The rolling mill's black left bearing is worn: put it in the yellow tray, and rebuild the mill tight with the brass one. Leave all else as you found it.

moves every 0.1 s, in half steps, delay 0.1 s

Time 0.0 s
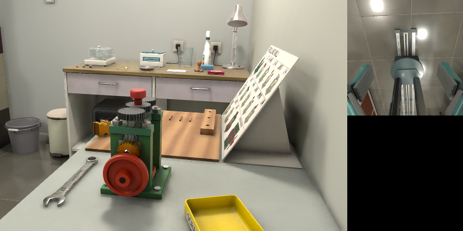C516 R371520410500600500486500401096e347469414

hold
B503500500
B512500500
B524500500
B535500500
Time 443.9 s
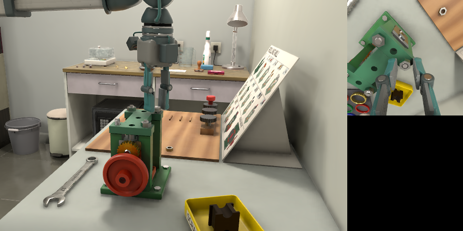C516 R486541419500600500575500566025e461486419

hold
hold
hold
hold
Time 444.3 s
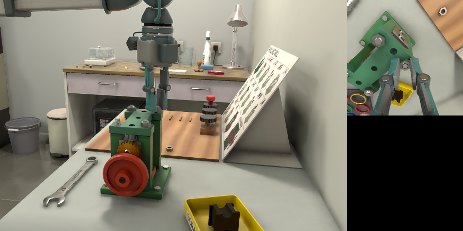C516 R486541419500600500575500566016e461486419

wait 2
R500500500500542500500
R500502500500584500500
R500502500500618500500
R500502500500632500500
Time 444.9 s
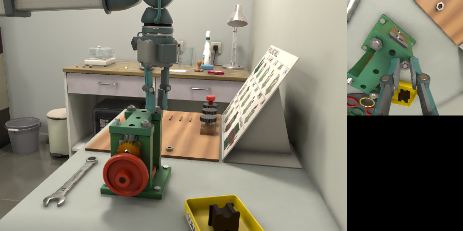C516 R486542419500600500587500549016e461486419

R500502500500638500500
R500502500500640500500
R500502500500638500500
R500502500500638500500
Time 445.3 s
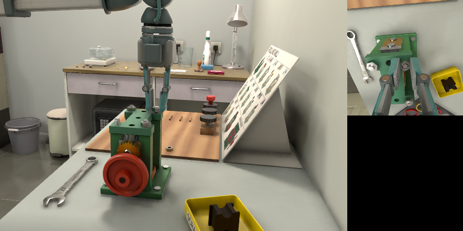C516 R486542419500600500596500471016e461486419

R500502500500640500500
R500502500500640500500
R502502500500640500500
R502502500500640500500
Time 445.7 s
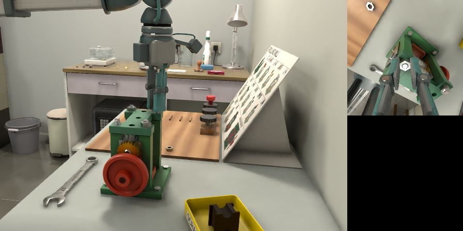C516 R486542419500600500543500410016e461486419

R502502500500640500500
R502502500500640500500
R502502500500638500500
R502502500500638500500
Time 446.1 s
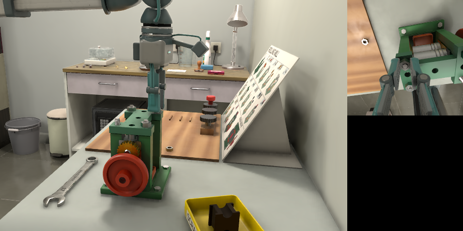C516 R486542419500600500462500407016e461486419

R502502500500640500500
R502502500500640500500
R502502500500640500500
R500502500500640500500
